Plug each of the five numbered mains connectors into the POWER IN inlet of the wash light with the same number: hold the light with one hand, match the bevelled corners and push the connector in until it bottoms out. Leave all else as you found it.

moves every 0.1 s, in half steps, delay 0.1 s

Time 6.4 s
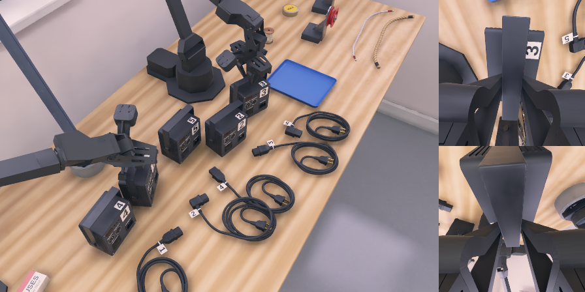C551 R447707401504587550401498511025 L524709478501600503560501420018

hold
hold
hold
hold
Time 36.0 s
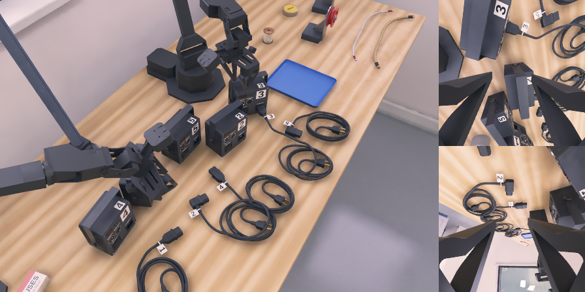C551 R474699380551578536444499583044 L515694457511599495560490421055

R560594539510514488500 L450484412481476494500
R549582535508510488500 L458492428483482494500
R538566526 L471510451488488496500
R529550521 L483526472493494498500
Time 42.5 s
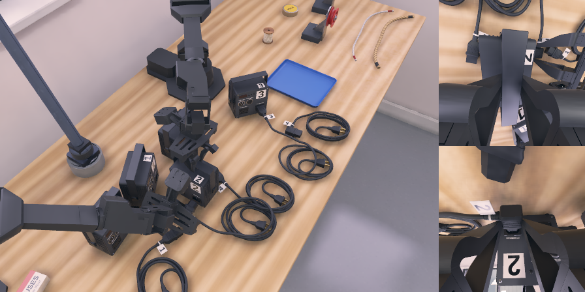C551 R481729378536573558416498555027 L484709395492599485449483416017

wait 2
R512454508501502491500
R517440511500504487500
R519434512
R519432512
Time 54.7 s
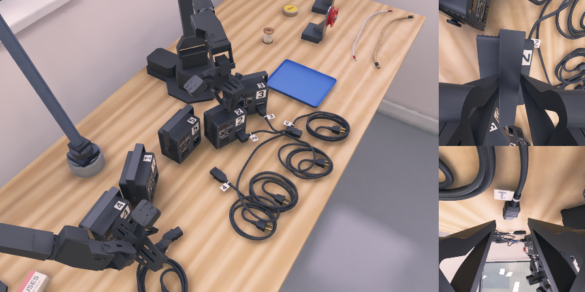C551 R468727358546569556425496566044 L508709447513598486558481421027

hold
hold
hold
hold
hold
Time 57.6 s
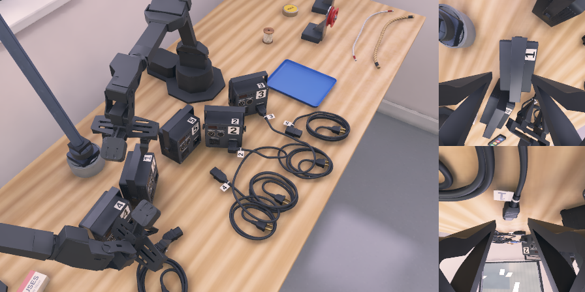C551 R467727358546569556425496566044 L446697398495600500600505494055

R534512521 L514542491499494498500
R534518521503502492500 L512550491
R526520518 L505546496
R520518514 L499538498498500501500
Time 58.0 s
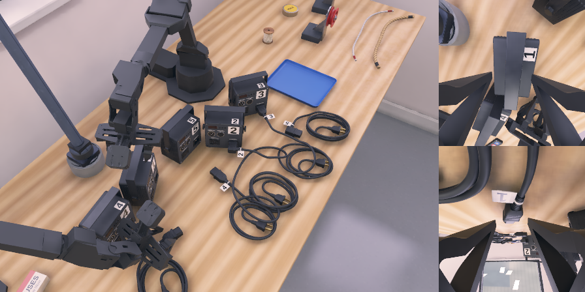C551 R470730360547568557425497566044 L447703397496600500600504496055

R516508509 L498522501
L498510501
hold
hold
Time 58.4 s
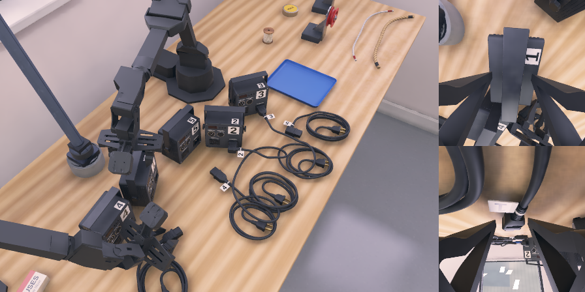C551 R471734361547567557425497566044 L447708397496600500600504496055

R512488504500500496460 L497496499498500501460
R512488504500500496460 L497496499498500501460
R512488504500500496462 L497496499498500501460
L497496499498500501460
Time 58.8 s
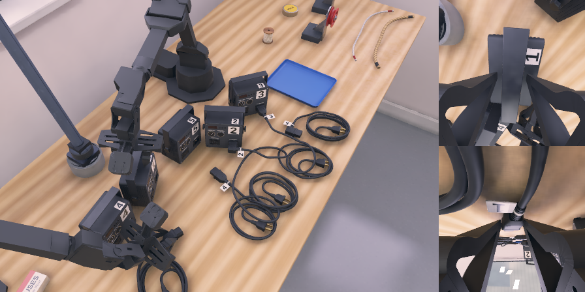C551 R471734361547567557425497566027 L447708397496600500600504496036

hold
hold
hold
hold
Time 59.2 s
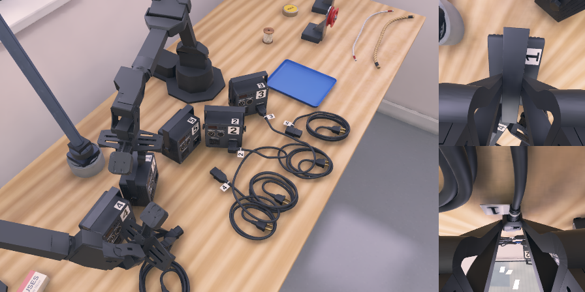C551 R471734361547567557425497566026 L447708397496600500600504496018

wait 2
R516450503503500492500 L500434496491502504500
R523418500505500490500 L507380495484506504500
R537418490505502490500 L523354500482522504500
R554426478505502490500 L541352506480540503500
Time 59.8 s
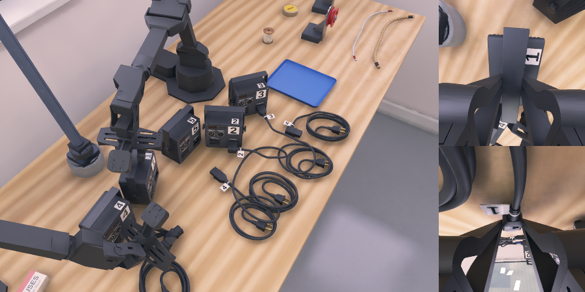C551 R472733361546567557425495566026 L448705397496600501600504494018

R563446468504502488500 L553386516484554502500
R564466465504502488500 L560428522485562501500
R553486471505498490500 L555458520487568500500
R540494483503496490500 L549474516491570499500
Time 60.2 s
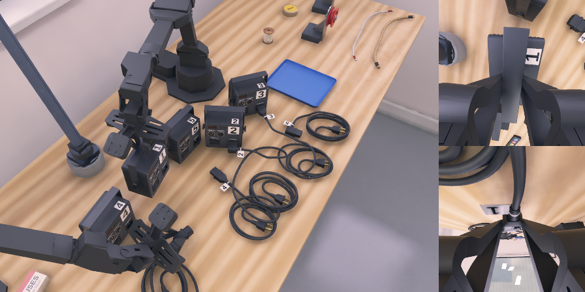C551 R479727357549565558426496567026 L455697399496600501593504465018

R524470502502490489500 L536476499492570501500
R507444519501486487500 L526472484494570500500
R486440531500480489500 L521468475496568500500
R472446538498478494500 L517468466497570497500
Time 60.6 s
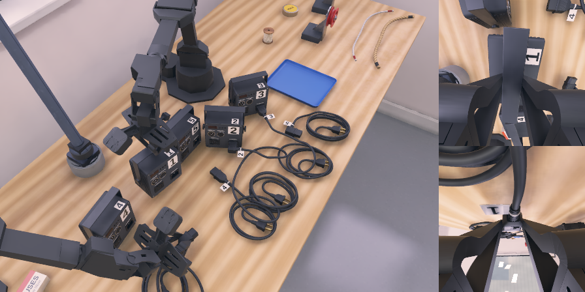C551 R481728357548564561423498564026 L460698400497600503572505431018

R474458538499480496500 L521478466497570497500
R482474532499482496500 L527486470496570500500
R495482521499486496500 L538500477497570499500
R504484511500488494500 L546508480497568499500
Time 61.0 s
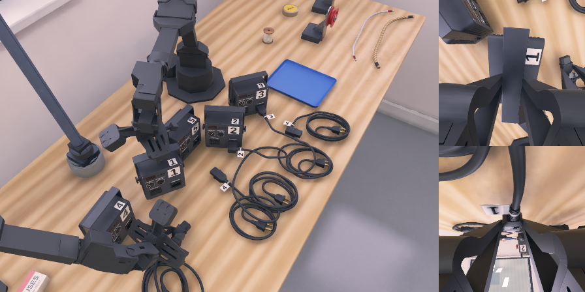C551 R477727361541565564417497556026 L463698396499600505544505411018

R511486507500488494500 L550496479497568499500
R509492507500488496500 L551476472494568500500
R506492511501488497500 L551456470494570500500
R501490515501488497500 L549446471493570498500
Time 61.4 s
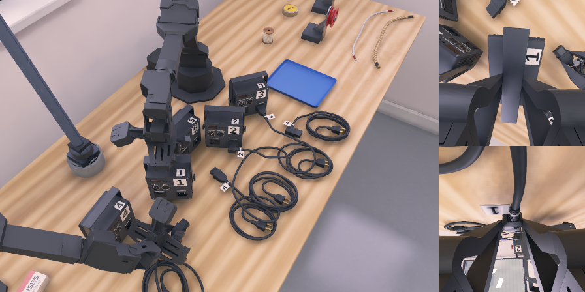C551 R476728363537566566414497551026 L470701393502600507502507400018

R498486518501488497500 L547452472493568498500
R496486518501486497500 L546468474495564498500
R497486520501488497500 L538510481497552499500
R501488519501490497500 L529544491499536498500
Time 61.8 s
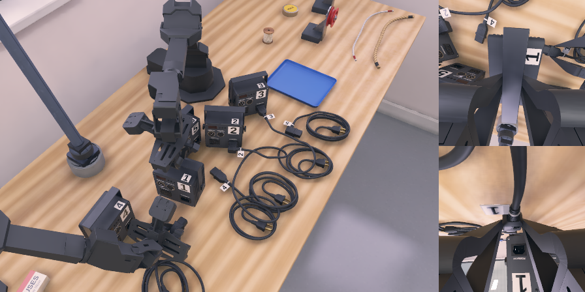C551 R475728364532566568411496545026 L477698390505600506464507407018

R506488515 L518540496494522500500
R509488512500498496500 L510522503492512501500
R510486509 L505496502489506500500
hold
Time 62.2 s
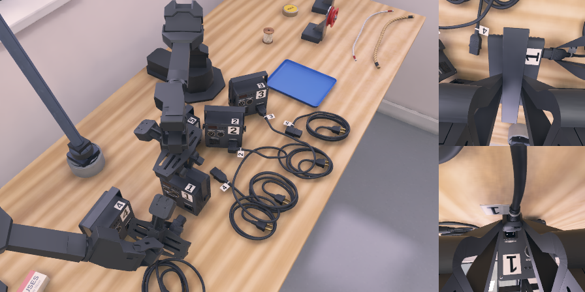C551 R474729366530566569410496543026 L480707389506600506453508412018

hold
L502464499489500500500
hold
R512486504 L502468499
R515484511 L500488500496500501500
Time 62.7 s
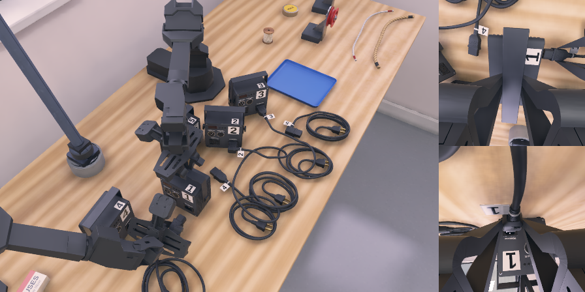C551 R474729366530566569410496543026 L480708390506600506452508412018

R520484520499502496500 L499512503503498501500
R523484528 L498530505509498501500
R523484528 L497544510513498501500
R519484523 L498560511516498503500
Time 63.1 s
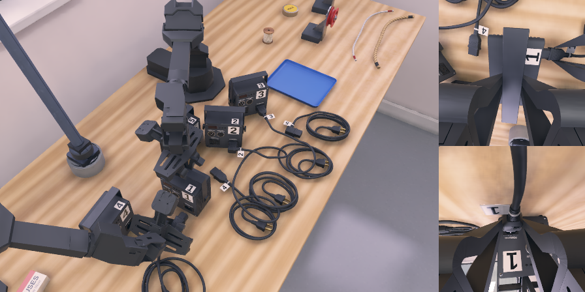C551 R475728368530567568410496544025 L480708390506600506452508412018

L496570512518498502500
L496572512
L496570512518498502500
hold
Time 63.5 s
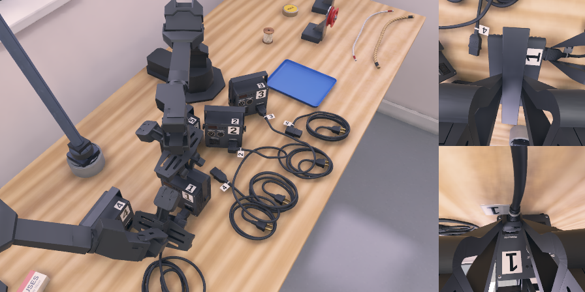C551 R476728370530567568410496543026 L480709390506600507452509413017

hold
R514484508500500496500
R515484511499498498500
R519484516499498496500
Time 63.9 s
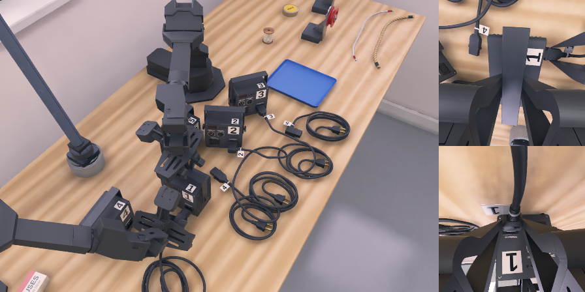C551 R476728370530567568410496544025 L480709390506600507452509413017

R520484518499500496500
R518484519
R518484519
R518484519
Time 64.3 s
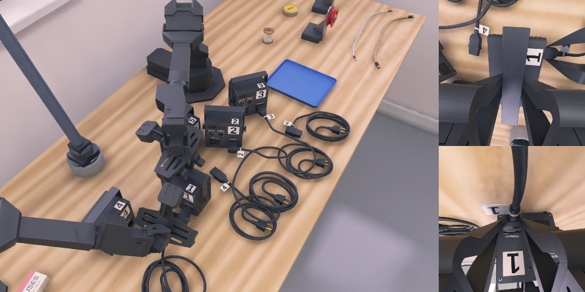C551 R478728372530568567410496544025 L480709390506600507452509413017

R519484523
hold
hold
R512480527
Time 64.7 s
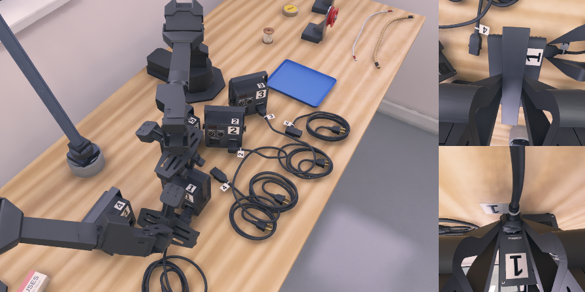C551 R479729371530569566410496544025 L480709390506600507453509412017

hold
R509476524
R499464513500500494500
R487452500496502495500
R484448497
hold
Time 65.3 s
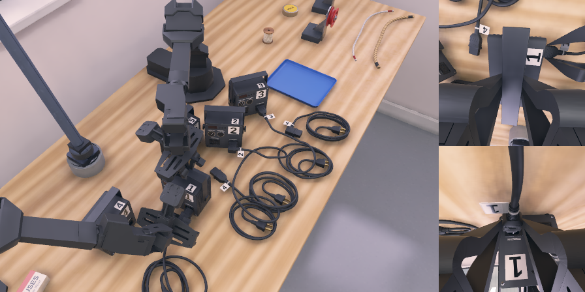C551 R478730371529571565411495545025 L480709390506600507453509412017

hold
hold
hold
R511440507501496487500
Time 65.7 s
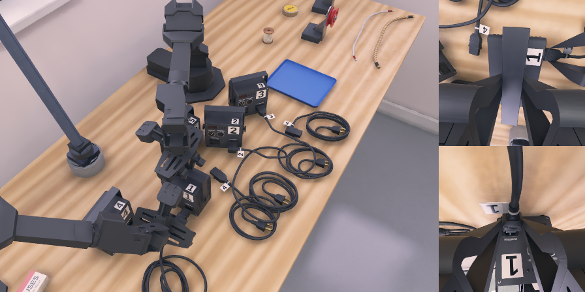C551 R476729371528572564411495545025 L480709390506600507453509412017

R514432508501496485500
R516430509
hold
hold
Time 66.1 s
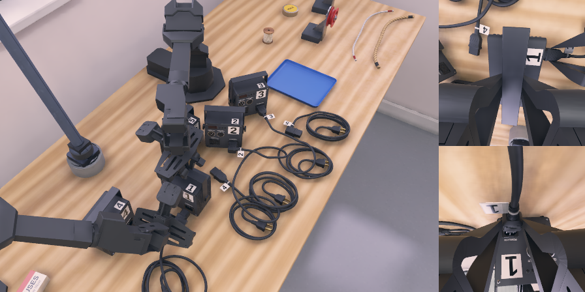C551 R476729370528573563410496544025 L480709390506600507453509412017

R516430513505498485500
hold
hold
R516454515505500490500
R516472515506502493500
R515478516
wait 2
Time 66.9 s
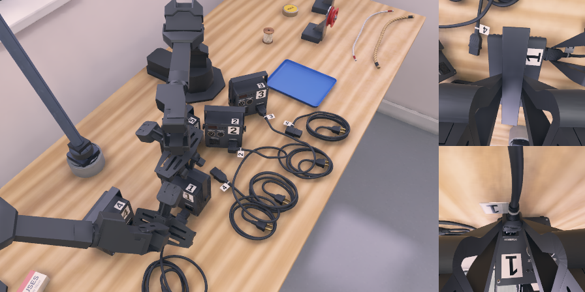C551 R476729370528573563410497543025 L480709390506600507453509412017

R514478514503502497500
hold
hold
R510478515
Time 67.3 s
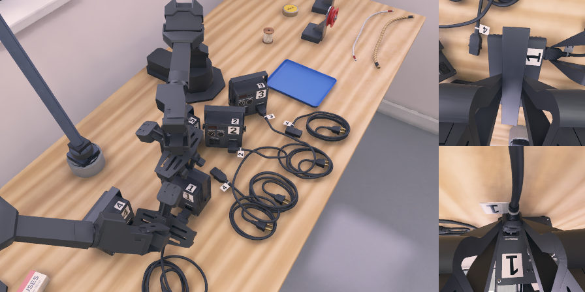C551 R477729370528572563410497543025 L480709390506600507453509412017

hold
R509480518
R508482521504506500500
R511482524
R512482527
R515482533
R516482537
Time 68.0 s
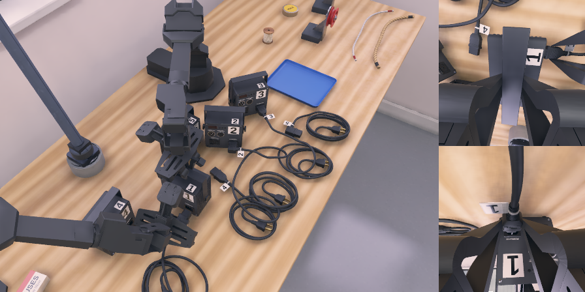C551 R477729370529572563410499543025 L480709390505600507454509412017

R516482543
R514482548
hold
hold
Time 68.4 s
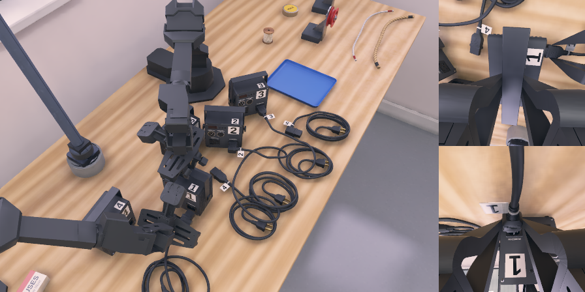C551 R479729369530573562410499544025 L481709390505600507457509410017

R507476502502500495500 L499478498494500500500
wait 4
R495466493505498496500 L499464496492500501523
R485458484510494498500 L499454496489500500500
R483458483 L499450496
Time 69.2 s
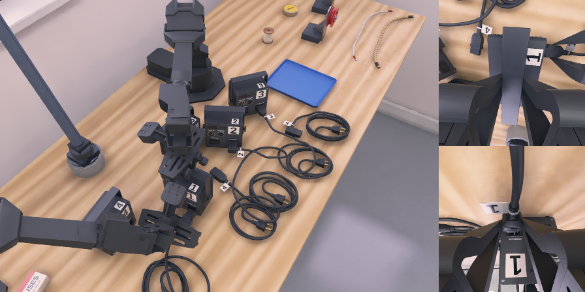C551 R480729369530572562410499543025 L481709390505600507457509410019

hold
hold
hold
R506448500
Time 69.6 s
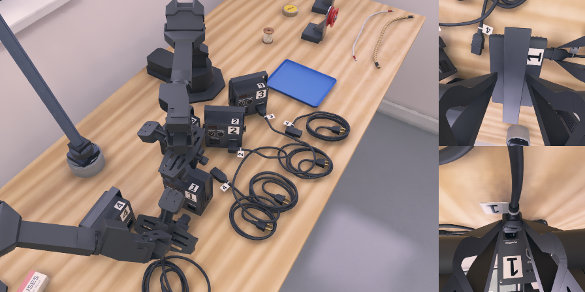C551 R477730367525572565409495541025 L481708391505600508457509410040

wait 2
L496458495477500502500
L496462495467502504500
L493464494457502505500
L493460494452502508500
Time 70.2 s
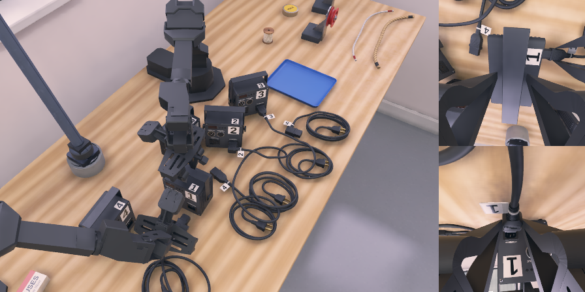C551 R477730367525572565409495541025 L481709390504600503457505410040

L493458494453502507500
L496458495459500505500
hold
hold
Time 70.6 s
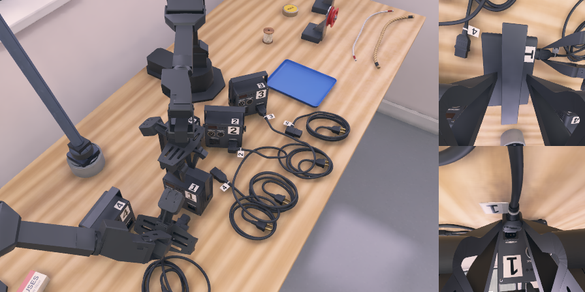C551 R477730367525572565409495541025 L480708389501599484456486411040

hold
L500464500490500502460
hold
hold
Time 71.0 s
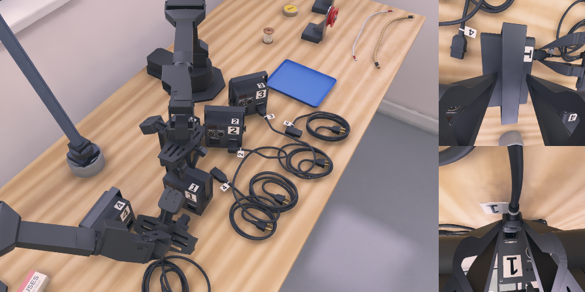C551 R477730367525572565409495541025 L480708389501598480456482412040

hold
hold
hold
hold
